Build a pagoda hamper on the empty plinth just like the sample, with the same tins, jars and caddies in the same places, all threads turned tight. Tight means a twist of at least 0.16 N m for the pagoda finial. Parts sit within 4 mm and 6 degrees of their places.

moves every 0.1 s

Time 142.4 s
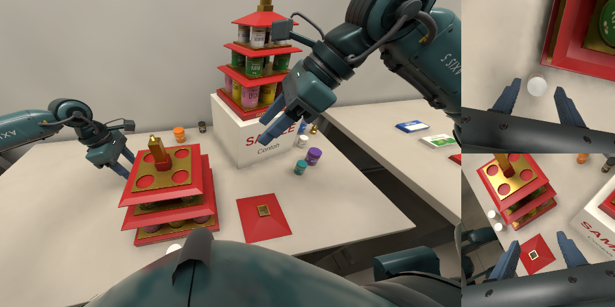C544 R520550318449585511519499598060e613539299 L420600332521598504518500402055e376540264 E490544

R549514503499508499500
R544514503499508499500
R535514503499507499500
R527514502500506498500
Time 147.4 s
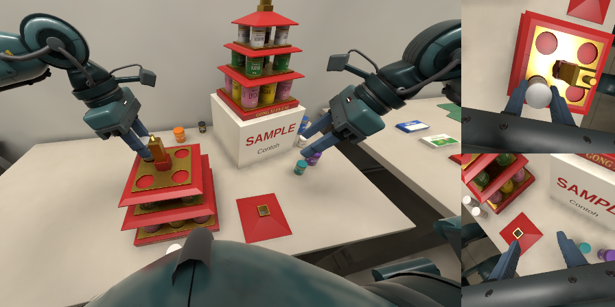C544 R543560319453586518535500594060e629541274 L450566320521598504518500402035e383524271 E490544

L500503500
L500504500
L500505500
L500506500
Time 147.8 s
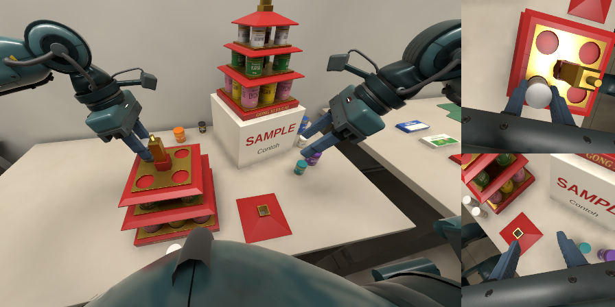C544 R543560319453586518535500594060e629541274 L450568320521598504518500402035e382525271 E490544

hold
hold
hold
R506497504500499499500 L500501500500499500511
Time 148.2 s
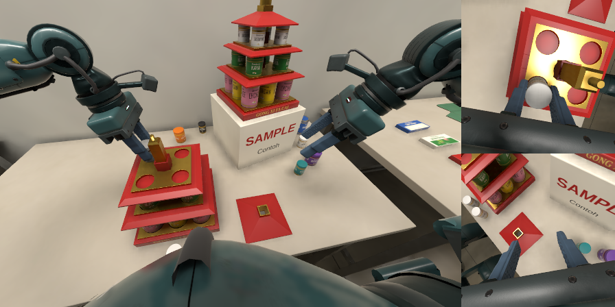C544 R543560320453587518534500594060e629541274 L450568320521598504518500402035e382525271 E490544

R513495508500498499495 L500499500
R524500515499496499500 L500490500500500500500
R533507523499496498500 L500479500
R537514530500495498500 L499475500501500499500e502487497
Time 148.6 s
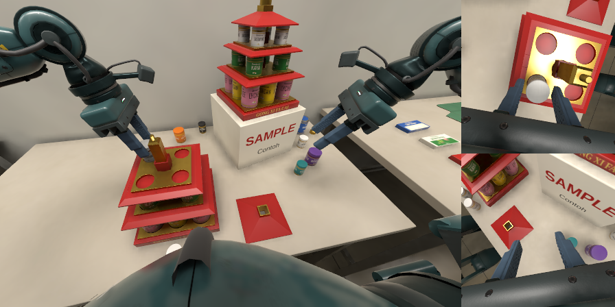C544 R554561327454588515530500596055e630541271 L450563320521598504518501402046e383524271 E490544

R537518533500495498500 L496477500501498499514
R535521536500496498500 L483481497501494497500
R531523539500496498500 L470486495501491494500
R527525541500496498500 L457490492501489493500
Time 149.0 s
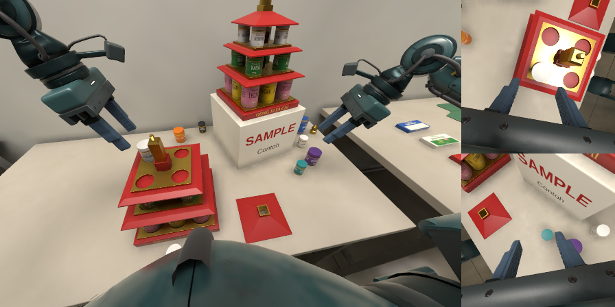C544 R569570343455589511523499597055e629543273 L441556319526596509527501404060e379522264 E490544

R523526543500496498500e489508526 L450493491502488493500
R519526545500496498500e486507529 L446496490502488494500
R515527546500496498500 L445499490503489494500
R511528546500496498500 L446501490503489494500
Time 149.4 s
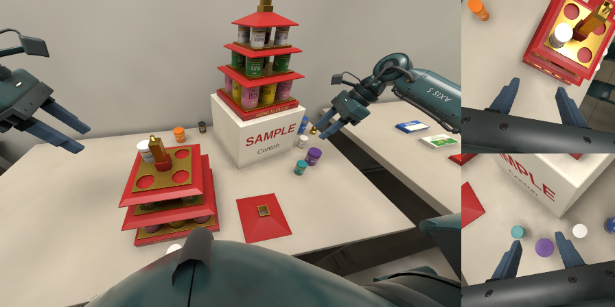C544 R577582361457590507517500599055e623546285 L419555314533593517544501410060e369529246 E490544

R508529546500496498500 L446503490503488494500
R504528543501496498500 L448505491503489494500
R502528540501496498500 L452507492503489495500
R500526532501497498500 L460509494503490496500
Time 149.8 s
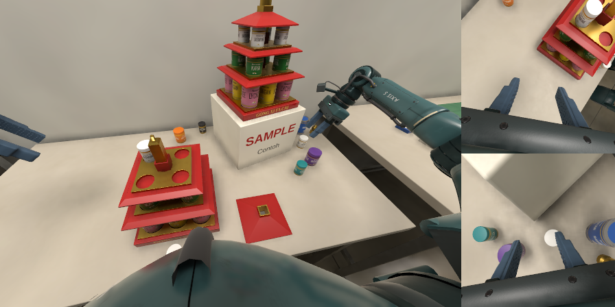C544 R579594378459591504511500599055e611551299 L398557311537589527558501418060e366536229 E490544

R499522524501497498500 L470510496503492497500
R499516513 L482510497502494497500
R498512505 L491509499501496498500
R499507501 L497505499501498499500
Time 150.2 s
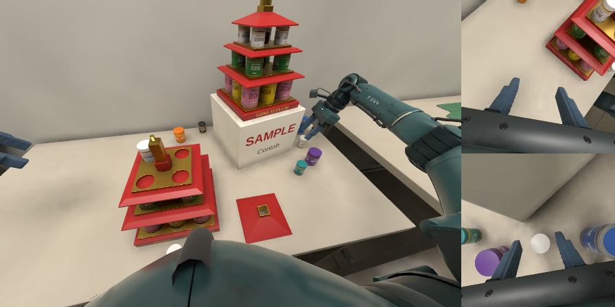C544 R579601382460592504509499600055e605553305 L391561310538587533564501423060e366538222 E490544

hold
hold
hold
R501506500
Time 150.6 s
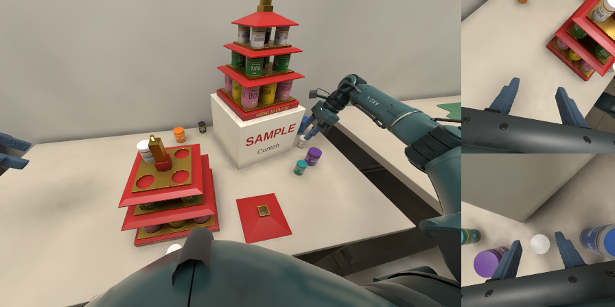C544 R579601382460592504509499600055e605553305 L391561309538586533564501423060e366539222 E490544

R500513500499500500500
R500519500
R500520501
R500517500
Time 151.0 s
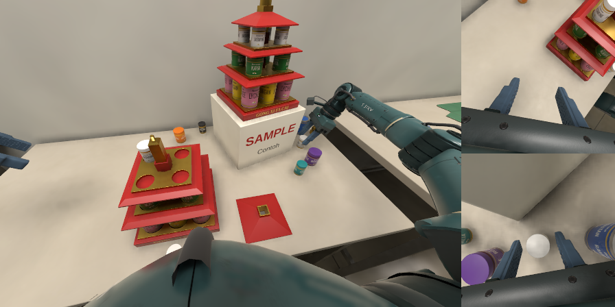C544 R579609383460592503509500600055e603556306 L391561309538586533564501423060e366539222 E490544

R499513500500500500469
R500508500
R500504500
hold
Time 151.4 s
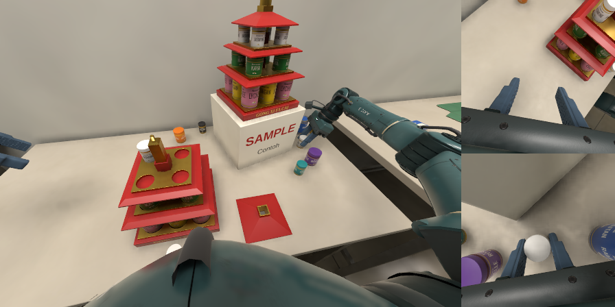C544 R579612382460592504509500600035e603557306 L391561309538586533564501423060e366539222 E490544

hold
hold
R500489500
R500478500
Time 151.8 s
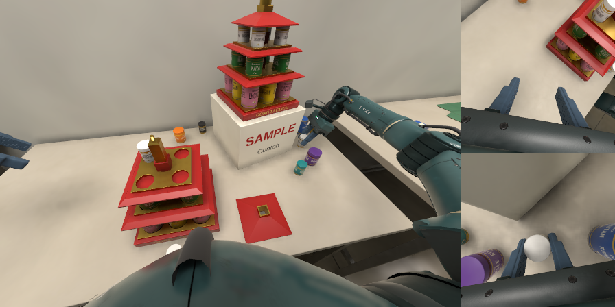C544 R579609382460592503509500600035e603557305 L391561309538586533564501423060e366539221 E490544

R500470501
R500471499
R499476492500499500500
R497481481500498500500
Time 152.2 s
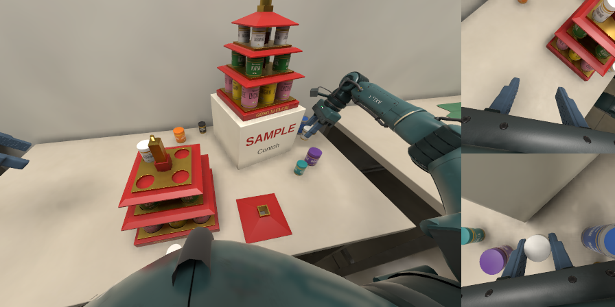C544 R578598380460592503508500600035e606553304 L391561309538586533564501423060e366539222 E490544

R493483468500497500500 L500500500
R489482457
R486482450499498500500
R484482448499497501500
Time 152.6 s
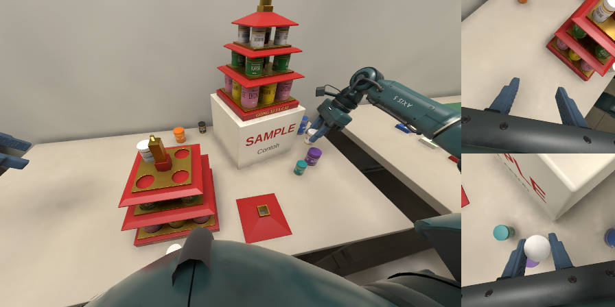C544 R573591362461592502505499600035e617551292 L391561310538586533564501423060e366539222 E490544

R481484447499497501500
R479483449500497501500
R476484450500497500500
R473483452499497500500
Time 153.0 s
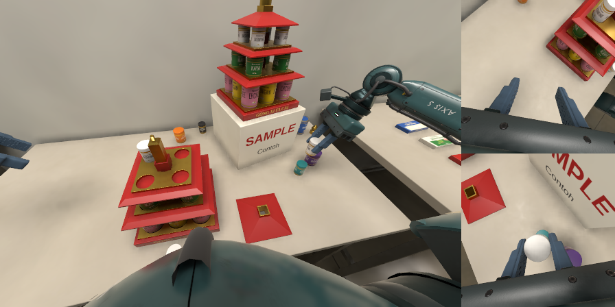C544 R564584341460592501501499600035e626547280 L391561310538586533564501423060e366539222 E490544

R469483455499497501500
R466483457
R462483461499498501500
R459483465500497500500e494497514
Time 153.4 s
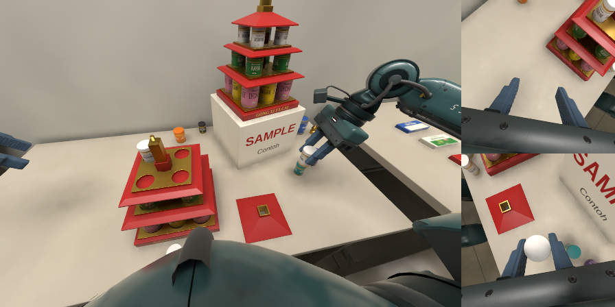C544 R549576324460591499498500600035e627545276 L391561310538586533564501423060e366539222 E490544

R454483470500496500500
R451483474500497501500
R449485480499497501500
R447485486499497500500
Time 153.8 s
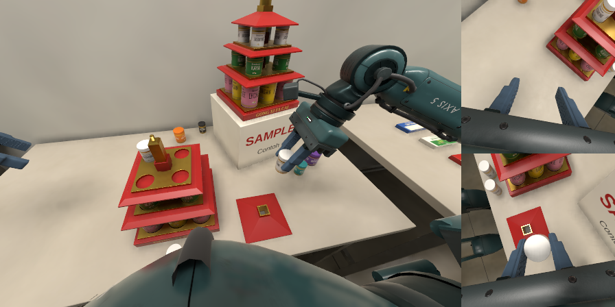C544 R528570314459591497493500600035e620545290 L391561310538586533564501423060e366538222 E490544

R445486493500497500500
R444487497e452491546
R444488501500498501500
R444488505500497501500
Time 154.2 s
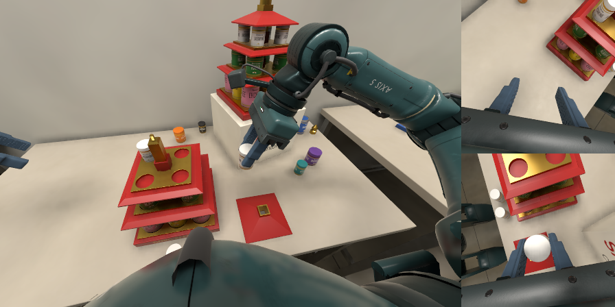C544 R505564313460591495489500599035e600542310 L391560310538586533564501423060e366538222 E490544

R444490510500497501500
R445492513500498501500
R447494515501498500500
R449495517501498500500
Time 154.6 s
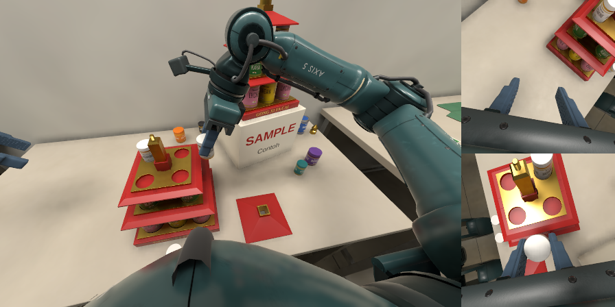C544 R482561318460592494485500599035e576538320 L391560310538586533564501423060e366538222 E490544

R455497517501498501500
R463500516500498501500
R475505512500498501500
R484510508500498501500
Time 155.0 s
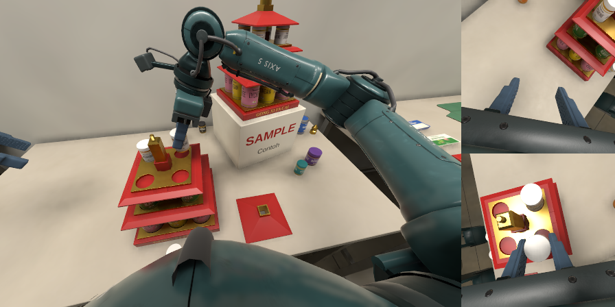C544 R468562323460591493482500598035e561537323 L391560310538586533564501423060e366538222 E490544

R493512505
R498511502
R500507500
hold
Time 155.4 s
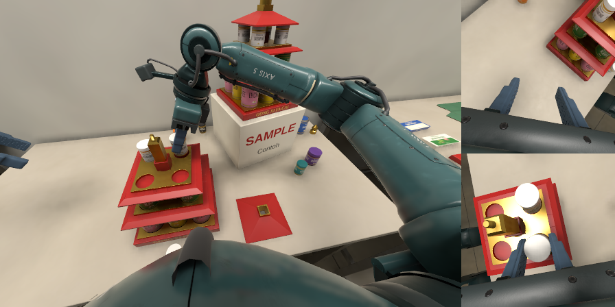C544 R467565324459591493482500598035e560539323 L391560310538586533564501423060e366538222 E490544

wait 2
R500500500
R500501500
R500503500
R500504500
R500505500
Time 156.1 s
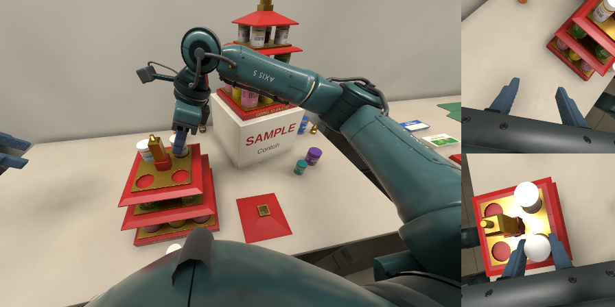C544 R467567324459591493482500598035e560540323 L391560310538586533564501423060e366538222 E490544

R500506500
hold
hold
R500501500500500499511
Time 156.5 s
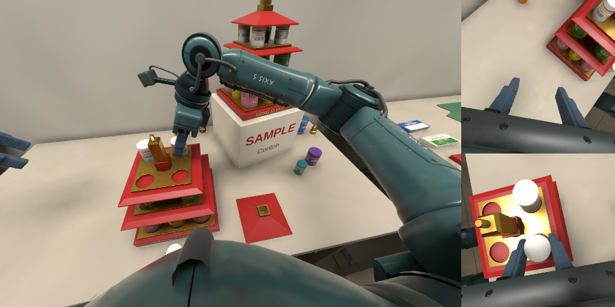C544 R467568324459591493482500598035e560541323 L391560310538586533564501423060e366538222 E490544

hold
hold
hold
R500498500
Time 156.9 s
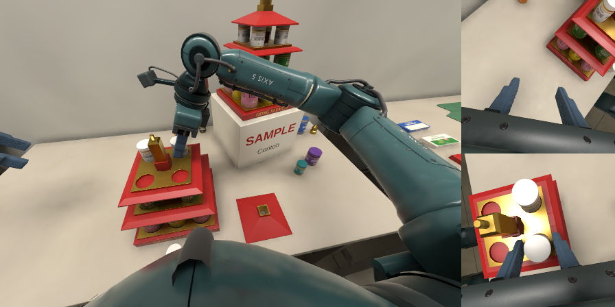C544 R467568324460591493482500598046e560541323 L391560310538586533564501423060e366538222 E490544

R500489500
R500479500
R501475500500501501500
R505475499500502501500
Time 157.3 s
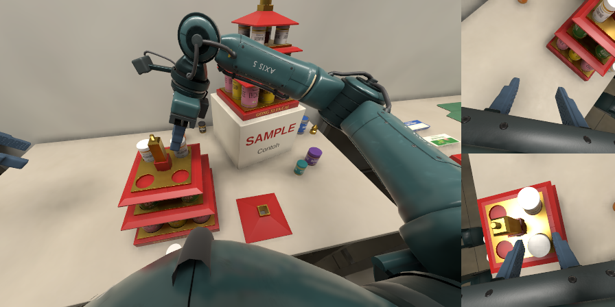C544 R467561324460591493482500598046e559537323 L391560310538586533564501423060e366538222 E490544

R515476497500505501500
R527477492500507501514
R539479489500508501500
R547480487500509502500
